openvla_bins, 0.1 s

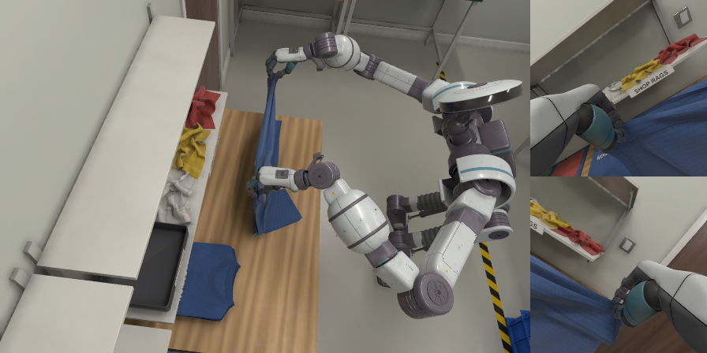R 37 -428 1678, -44 49 75, -89 -34 -30, 0, tips 21 51 151, 31 69 154, 6 67 153. L -22 49 1331, -44 49 75, 89 33 31, 1, tips 26 -48 152, 29 -71 155, 6 -68 154. Base. Camera 2194, 7 -58 -81

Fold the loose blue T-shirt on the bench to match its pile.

123 129 131 128 128 128 0 128 128 128 128 128 128 128 128 128 124 130 130 128 128 128 0 128 128 128 128 128 128 128 128 128 128 128 128
